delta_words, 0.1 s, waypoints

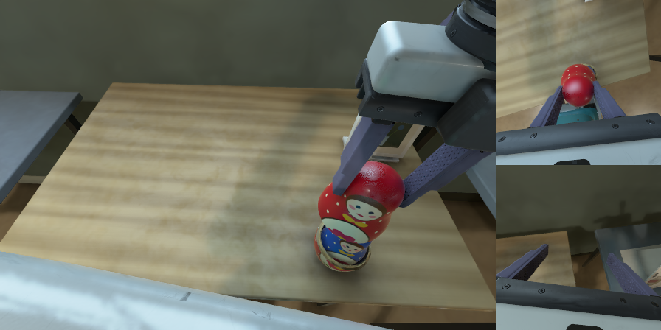R 450 235 460, 21 79 57, 94 -1 -34, 128. L 148 226 131, 0 100 0, 98 1 -22, 62. Base. Head 10 54. Camera 441, 0 81 59, 100 0 0

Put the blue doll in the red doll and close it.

R right 0 L right 17 down 9 near 15 ccw 8 close 11 B500500500 E505499
